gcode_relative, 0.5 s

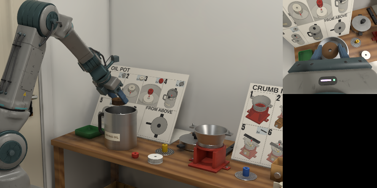R 641 -40 189, 63 -19 -76, -29 -96 0, 52. Camera -786 -906 618, 85 46 -24, 48 -88 1

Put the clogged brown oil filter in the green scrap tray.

G91 G1 X4.6 Y104.5 Z-0.6 A0.2 B0.1 C3.1 S42.5
